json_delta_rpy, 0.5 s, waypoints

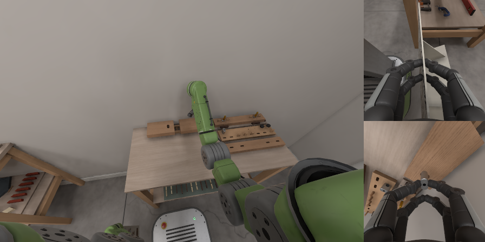R 623 -230 980, 16 -25 -96, 81 59 -2, 9, tips 18 -12 145, 18 13 145, -18 5 145, -18 -4 146. L -34 346 522, -70 3 -71, 6 100 -2, 0, tips 19 3 145, 18 -9 145, -18 -8 145, -18 4 145. Base. Camera 110 -13 1554, 65 -11 -75, -17 -98 0

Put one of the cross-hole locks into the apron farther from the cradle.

{"right": {"position": {"x": 16.5, "y": 147.0, "z": -1.7}, "rotation": {"roll": 0.3, "pitch": 1.4, "yaw": 30.8}, "grip": 0.00, "thumb": {"thumb_x": 0.0, "thumb_y": 27.0, "thumb_z": -15.4}, "index": {"index_x": 0.0, "index_y": -38.4, "index_z": -24.3}, "middle": {"middle_x": 0.0, "middle_y": -36.7, "middle_z": -27.7}, "ring": {"ring_x": 0.0, "ring_y": 37.2, "ring_z": -28.8}}, "left": {"position": {"x": 0.1, "y": 0.3, "z": 0.3}, "rotation": {"roll": 0.2, "pitch": 0.0, "yaw": 0.0}, "thumb": {"thumb_x": 0.3, "thumb_y": -25.9, "thumb_z": -17.0}, "index": {"index_x": 0.0, "index_y": 37.8, "index_z": -28.7}, "middle": {"middle_x": -1.0, "middle_y": 37.1, "middle_z": -27.0}, "ring": {"ring_x": -1.0, "ring_y": -30.9, "ring_z": -20.8}}, "base": {"forward": 0.0, "left": 0.2, "turn_left": 0.0}}
